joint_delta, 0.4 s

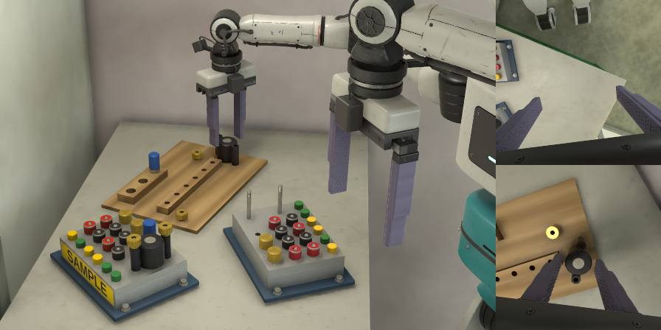R joints 78 92 -79 62 -90 90 46, 306 -721 67, 0 0 -100, -97 -23 0, 57. L joints 139 13 -111 74 -43 97 -125, 437 57 343, 0 0 -100, 0 100 0, 128. Torso joints 320. Base. Camera 946 826 894, -36 -80 -47, -91 40 1

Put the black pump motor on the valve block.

R478499481500521463500500 B500500500
